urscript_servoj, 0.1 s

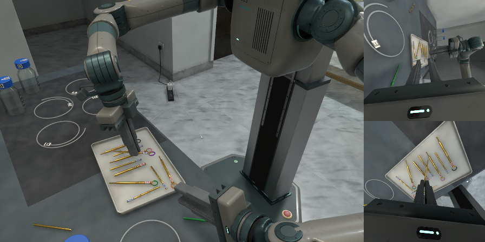R joints 81 10 -88 85 -89 84 -60, 579 72 877, -14 14 -98, -72 -70 0, 4. L joints 26 71 -41 101 142 -51 4, 544 300 914, 24 -91 -34, 9 -33 94, 24. Torso joints 690. Base. Camera 735 648 1425, -38 -70 -61, -88 48 0
servoj([1.4093, 0.1797, -1.5279, 1.4864, -1.5540, 1.4672, -1.0509]) # right
rq_move(247) # right
servoj([0.4568, 1.2354, -0.7187, 1.7648, 2.4833, -0.8857, 0.0667]) # left
rq_move(208) # left
set_torso([0.690])
set_base([0.000, 0.000, 0.0000])

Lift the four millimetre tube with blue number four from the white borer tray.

servoj([1.3792, 0.1193, -1.4870, 1.4598, -1.5857, 1.3613, -0.6571]) # right
rq_move(255) # right
servoj([0.4562, 1.2355, -0.7182, 1.7639, 2.4843, -0.8863, 0.0653]) # left
set_base([0.000, 0.000, 0.0005])
